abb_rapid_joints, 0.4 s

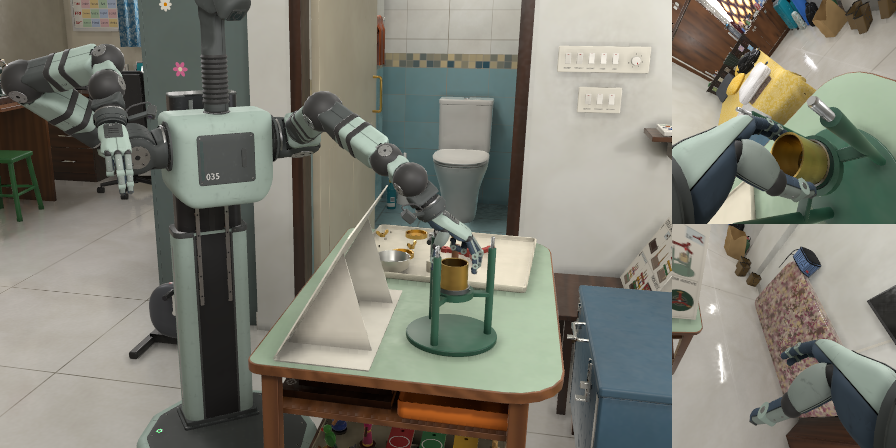R joints 165 55 51 119 76 -13 -27, 442 -289 342, 1 1 -100, 100 -9 1, 74, tips 13 -4 105, 20 83 105, 5 83 105, -8 34 55. L joints 116 -11 -29 60 1 -39 59, 673 322 157, -1 -1 -100, -54 -84 1, 68, tips 13 1 104, 20 -79 105, 5 -79 106, -8 -35 50. Torso joints 688. Base. Camera 1883 -469 678, -88 38 -29, 40 92 0
T_ROB_R: MoveAbsJ [165.0,54.8,50.8,118.9,76.0,-13.1,-27.5], vmax, fine, tool0;
T_ROB_R: g_MoveTo 74.2;
T_ROB_R: Set_thumb [12.8,-3.8,104.6];
T_ROB_R: Set_index [20.1,82.8,105.1];
T_ROB_R: Set_middle [5.3,83.3,104.9];
T_ROB_R: Set_ring [-8.5,33.9,55.3];
T_ROB_L: MoveAbsJ [115.6,-11.3,-28.6,60.3,0.6,-38.6,59.1], vmax, fine, tool0;
T_ROB_L: g_MoveTo 68.1;
T_ROB_L: Set_thumb [12.5,1.4,104.4];
T_ROB_L: Set_index [19.7,-79.3,105.1];
T_ROB_L: Set_middle [5.2,-79.3,105.5];
T_ROB_L: Set_ring [-8.3,-34.8,49.7];
Set_torso [688.2];
Set_base [0.0,0.0,0.0];

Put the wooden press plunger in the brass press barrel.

T_ROB_R: MoveAbsJ [165.1,54.9,50.8,119.0,76.1,-13.2,-27.5], vmax, fine, tool0;
T_ROB_L: MoveAbsJ [119.8,-11.5,-28.8,61.5,-0.2,-41.0,57.7], vmax, fine, tool0;
T_ROB_L: g_MoveTo 51.7;
T_ROB_L: Set_thumb [12.5,-7.7,104.4];
T_ROB_L: Set_index [19.6,-69.4,105.1];
T_ROB_L: Set_middle [5.2,-69.8,105.4];
T_ROB_L: Set_ring [-8.3,-33.8,55.7];
Set_base [0.0,0.1,0.0];
